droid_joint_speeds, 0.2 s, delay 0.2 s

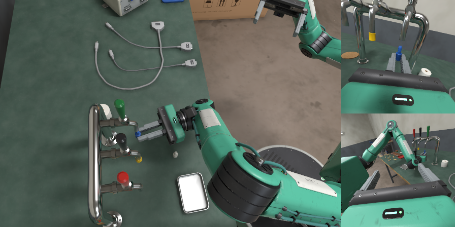R joints 61 16 -23 97 -60 81 -32, 533 -14 306, -34 94 -9, 94 33 -4, 110. L joints -49 146 23 113 -140 107 140, 614 472 153, 43 90 1, 90 -43 2, 14. Torso joints 451. Camera 400 635 875, 25 -35 -91, -73 -69 6

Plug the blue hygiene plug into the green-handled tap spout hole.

[0.00, 0.00, 0.00, 0.00, 0.00, 0.00, 0.00, 0.00, 0.02, 0.00, 0.00, 0.00, 0.00, -0.01, -0.01, 1.00, 0.000]
